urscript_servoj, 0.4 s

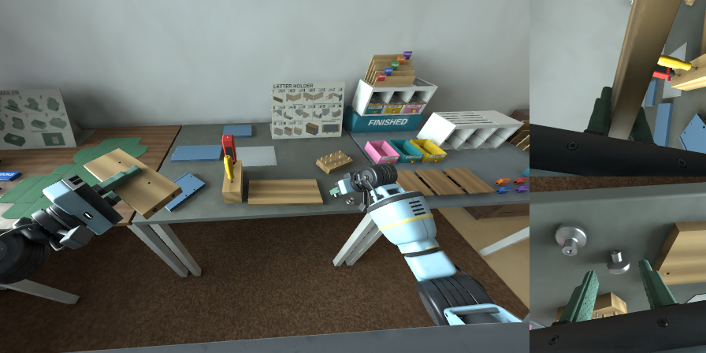R joints 54 25 -13 84 -149 79 -2, 631 -329 806, 48 11 -87, -21 98 0, 50. L joints 9 81 -2 136 -44 -13 27, 476 263 1071, 82 -57 0, 0 -1 -100, 16. Torso joints 431. Base. Head -3 45. Camera 182 -4 1345, 71 -4 -70, -5 -100 0
servoj([0.9351, 0.4379, -0.2310, 1.4636, -2.5996, 1.3702, -0.0359]) # right
rq_move(138) # right
servoj([0.1633, 1.4186, -0.0363, 2.3738, -0.7658, -0.2199, 0.4723]) # left
rq_move(218) # left
set_torso([0.431])
set_base([0.000, 0.000, 0.0000])
set_head([-0.0520, 0.7781])

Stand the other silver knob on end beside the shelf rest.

servoj([0.9626, 0.4078, -0.2653, 1.3490, -2.6210, 1.2864, -0.0419]) # right
servoj([0.1615, 1.4187, -0.0341, 2.3744, -0.7662, -0.2200, 0.4725]) # left
rq_move(255) # left
